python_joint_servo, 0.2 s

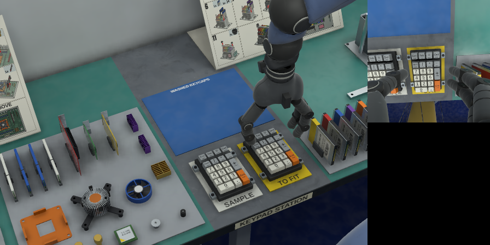R joints 119 19 -124 119 -57 13 -84, 636 -24 929, 0 0 -100, 0 -100 0, 87, tips 0 -57 177, 15 52 177, -15 52 177. Torso joints 656. Camera -237 438 1964, 67 -19 -72, -31 -95 -3
arm.servo_j([2.083, 0.324, -2.169, 2.075, -0.987, 0.226, -1.471])
arm.gripper.move(0.087)
arm.move_thumb(0.000, -0.057, 0.177)
arm.move_index(0.015, 0.052, 0.177)
arm.move_middle(-0.015, 0.052, 0.177)
torso.move(0.656)

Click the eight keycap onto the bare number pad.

arm.servo_j([2.117, 0.325, -2.162, 2.065, -0.992, 0.270, -1.477])
arm.gripper.move(0.088)
arm.move_thumb(0.000, -0.055, 0.177)
arm.move_index(0.015, 0.055, 0.178)
arm.move_middle(-0.015, 0.055, 0.178)
torso.move(0.654)
